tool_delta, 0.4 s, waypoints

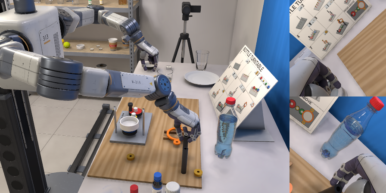R 140 586 815, 0 100 0, 100 0 -4, 12, tips 15 34 125, 24 61 126, 6 61 126, -10 40 66, -22 39 60. L 24 537 1322, 0 100 0, -96 0 28, 14, tips 15 -26 124, 15 -68 126, 6 -43 74, -9 -40 66, -21 -39 59. Camera 689, 0 46 89, 100 0 0

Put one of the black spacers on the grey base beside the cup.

R500500492500500500488t501512496i499496499m500496498r500500497l501500497 L500500500500500500501t500499500i500500500m500500499r500500500l500500500
